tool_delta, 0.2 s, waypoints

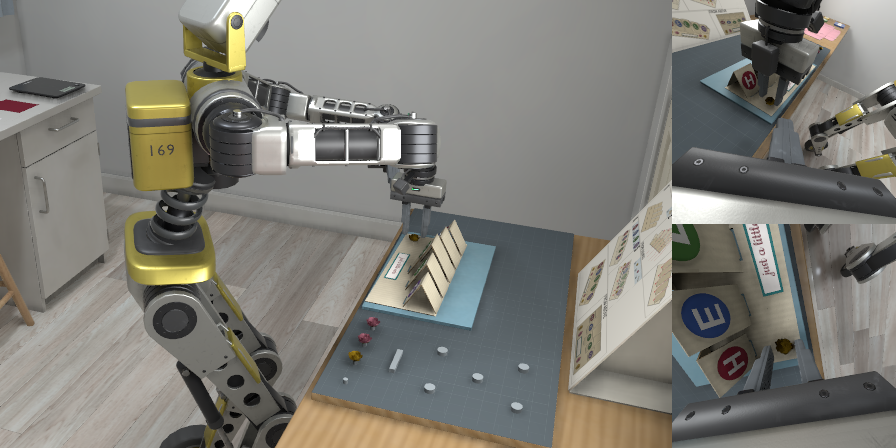R 199 763 1543, 0 100 0, -94 0 33, 31. L 159 709 1653, 7 47 -88, -100 0 -8, 0. Base. Camera 817, 1 44 90, 100 -3 0

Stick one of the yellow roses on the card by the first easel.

R500500498500500500500 L501500500 B500500500
